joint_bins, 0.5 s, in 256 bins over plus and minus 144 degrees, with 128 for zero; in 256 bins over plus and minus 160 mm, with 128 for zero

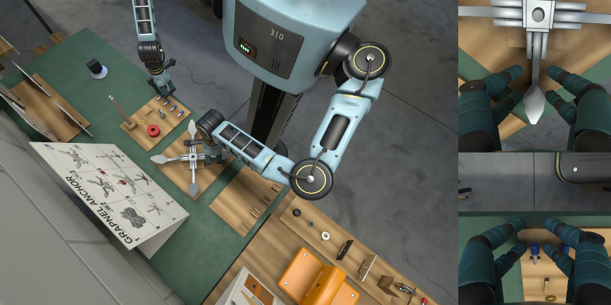R joints 60 98 -110 131 -125 52 136, 236 -368 15, 0 0 -100, 2 100 0, 21, tips 19 -19 131, 19 19 131, -19 18 131, -19 -19 131. L joints 68 19 -100 107 -116 80 -42, 334 -3 52, 0 -1 -100, -70 -72 0, 28, tips 18 22 131, 19 -22 130, -19 -23 131, -19 22 131. Torso joints 760. Base. Camera 561 230 843, -31 -22 -92, -63 77 3

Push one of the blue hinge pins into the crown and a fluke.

128 128 128 128 128 128 128 48 128 128 128 128 128 128 128 128 128 128 128 128 128 147 139 143 134 128 156 68 128 128 128 128 128 128 128 128 128 128 128 128 128 128 128 128
